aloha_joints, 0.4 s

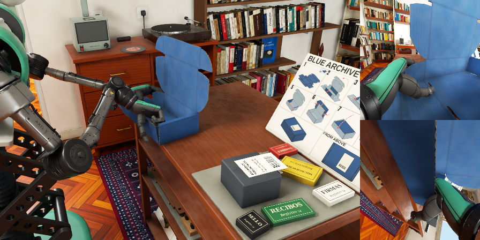R joints 36 16 -50 106 -23 -104 13, 499 -138 754, 1 -71 -70, 98 14 -12, 43, tips 15 7 124, 14 87 126, 6 43 75, -10 40 66, -22 39 59. L joints 33 47 -48 92 65 3 27, 600 123 750, 38 -73 -57, -88 -9 -46, 66, tips 33 -11 124, 21 -91 125, 4 -92 125, -12 -93 121, -28 -94 107. Torso joints 181. Base. Camera 188 -1024 1298, 36 81 -46, 91 -42 -2
[0.574, 0.818, -0.831, 1.610, 1.135, 0.057, 0.472, 0.69, 0.033, -0.011, 0.124, 0.021, -0.091, 0.125, 0.004, -0.092, 0.125, -0.012, -0.093, 0.121, -0.028, -0.094, 0.107, 0.624, 0.276, -0.871, 1.844, -0.401, -1.821, 0.235, 0.45, 0.015, 0.007, 0.124, 0.014, 0.087, 0.126, 0.006, 0.043, 0.075, -0.010, 0.040, 0.066, -0.022, 0.039, 0.059, 0.181, 0.000, 0.000, 0.000]

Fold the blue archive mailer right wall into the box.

[0.590, 0.824, -0.859, 1.595, 1.127, 0.069, 0.473, 0.71, 0.015, -0.006, 0.124, 0.021, -0.089, 0.125, 0.004, -0.086, 0.125, -0.012, -0.093, 0.121, -0.028, -0.085, 0.109, 0.566, 0.276, -0.723, 1.973, -0.282, -1.736, 0.305, 0.45, 0.016, 0.007, 0.125, 0.014, 0.087, 0.125, 0.006, 0.043, 0.075, -0.010, 0.040, 0.066, -0.021, 0.039, 0.060, 0.181, 0.000, 0.000, 0.000]
